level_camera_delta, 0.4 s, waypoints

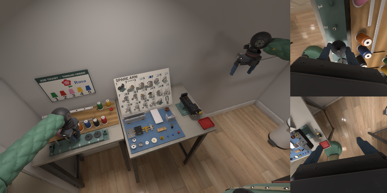R 613 533 716, 0 100 0, 99 0 13, 110. L -429 784 409, 0 100 0, 7 0 100, 46. Base. Camera 1722, 0 73 69, 100 0 0

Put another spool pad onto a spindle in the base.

R500500500 L500548500500500500495 B500500500
